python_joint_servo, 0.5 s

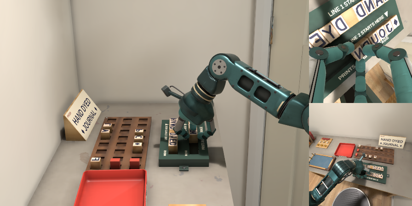R joints 60 -10 122 16 -78 104, 228 -309 50, -15 -50 -85, -97 -7 22, 21, tips 0 -21 153, 12 7 150, -19 11 153. Torso joints 707. Camera 713 736 601, -31 -87 -37, -94 35 -3
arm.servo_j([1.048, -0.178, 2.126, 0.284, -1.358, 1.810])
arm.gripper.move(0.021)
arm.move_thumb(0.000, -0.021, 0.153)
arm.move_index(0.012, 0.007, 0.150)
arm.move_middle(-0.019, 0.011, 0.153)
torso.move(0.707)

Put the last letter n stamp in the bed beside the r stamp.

arm.servo_j([1.070, -0.186, 2.120, 0.310, -1.337, 1.785])
arm.gripper.move(0.030)
arm.move_thumb(0.000, -0.027, 0.153)
arm.move_index(0.016, 0.009, 0.151)
arm.move_middle(-0.023, 0.014, 0.153)
